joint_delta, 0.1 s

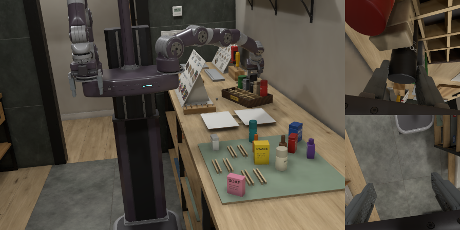R joints -5 -12 27 123 0 41 5, 305 -165 317, 0 0 -100, 0 100 0, 94. L joints 119 78 10 29 -38 46 75, -342 715 148, -56 10 -82, -17 -98 0, 45. Torso joints 859. Base. Camera 1725 42 705, -94 8 -34, 11 99 -7

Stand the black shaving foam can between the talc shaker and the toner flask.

L500526492485497497503494 B500500500
